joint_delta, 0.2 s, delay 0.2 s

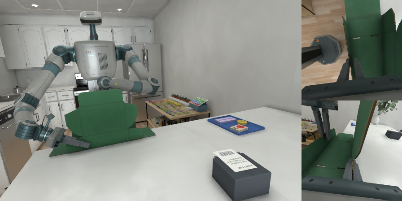R joints 35 31 -42 68 107 -67 -86, 643 -126 961, 4 88 -47, 100 -4 0, 2. L joints 51 16 -71 106 54 -104 -13, 497 2 990, 0 -1 -100, 100 -4 0, 16. Torso joints 928. Base. Camera 1424 -58 1325, -92 33 -22, 35 93 -6

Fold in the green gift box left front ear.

R499500501500500501496498 L542582493628559560557500 B500500500
